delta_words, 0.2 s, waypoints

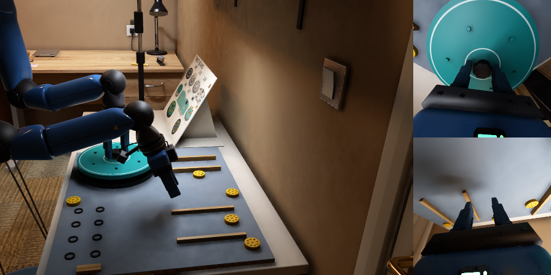R -68 538 919, 38 92 7, -17 0 98, 43. L -260 531 1111, 0 100 1, -74 0 -67, 47. Base. Camera 1388, 2 39 92, 100 -4 0

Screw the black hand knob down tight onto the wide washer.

R right 0 L right 0 close 13 B500500500
